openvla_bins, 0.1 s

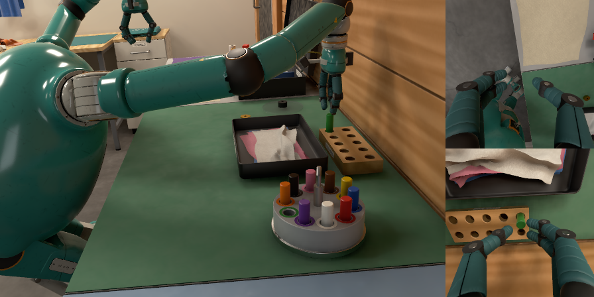R 274 -108 1027, 6 91 41, -4 -41 91, 22, tips 0 -20 145, 12 19 147, -12 19 146. L -289 -382 1417, 8 91 41, 98 0 -18, 42, tips 0 30 146, 12 -29 147, -12 -29 146. Base. Camera 433, -7 -91 -40

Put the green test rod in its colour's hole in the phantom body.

127 130 129 128 128 128 46 128 128 128 128 128 128 128 128 128 128 128 128 128 128 128 85 128 128 128 128 128 128 128 128 128 128 128 128
